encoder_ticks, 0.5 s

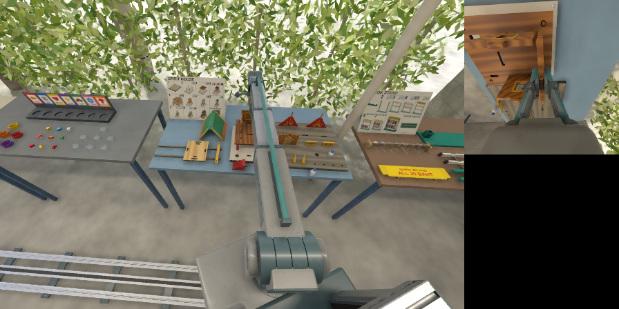R joints 20 89 191 192 0 -89 -85, 844 -285 174, 0 0 -100, 91 -41 0, 7. Torso joints 707. Base. Camera 25 144 909, 58 -21 -79, -34 -94 0
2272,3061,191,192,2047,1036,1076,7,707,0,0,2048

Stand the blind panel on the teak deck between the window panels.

2272,3053,189,191,2047,1043,1070,0,707,0,0,2048
